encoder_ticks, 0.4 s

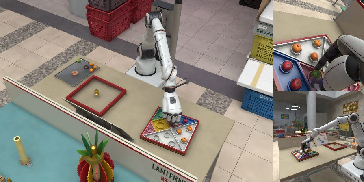R joints -46 17 100 -12 31 -1, 504 488 49, -1 0 -100, 73 68 0, 9, tips 22 45 176, 22 88 178, 9 62 94, -14 59 84, -31 58 76. Torso joints 342. Base. Camera 1650 963 1348, -63 -41 -66, -56 83 2
1521,2239,3185,1914,2397,2034,9,22,45,176,22,88,178,9,62,94,-14,59,84,-31,58,76,342,0,0,2048

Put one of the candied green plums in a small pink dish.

1520,2241,3188,1913,2389,2039,6,22,47,176,22,85,177,9,62,100,-14,58,89,-30,56,80,342,0,0,2048
